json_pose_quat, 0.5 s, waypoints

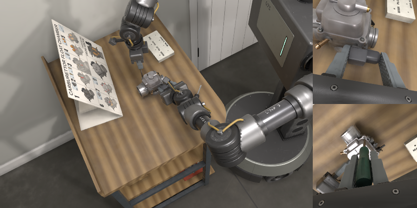R 603 -149 962, 0 0 -100, -19 -98 0, 20. L 523 -86 834, 19 -79 -58, -97 -24 0, 50. Base. Camera 623 654 1989, -3 -50 -86, -96 26 -12
{"right": {"position": [0.603, -0.149, 0.962], "rotation": [0.002, 0.995, -0.095, 0.000], "gripper": 0.020}, "left": {"position": [0.523, -0.086, 0.834], "rotation": [0.285, 0.699, -0.547, 0.362], "gripper": 0.050}, "base": [0.000, 0.000, 0.000]}

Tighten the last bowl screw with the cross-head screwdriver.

{"right": {"position": [0.605, -0.156, 0.962], "rotation": [-0.001, 0.878, 0.479, 0.000], "gripper": 0.010}, "left": {"position": [0.524, -0.086, 0.834], "rotation": [0.288, 0.695, -0.549, 0.364], "gripper": 0.041}, "base": [0.000, 0.000, -0.001]}
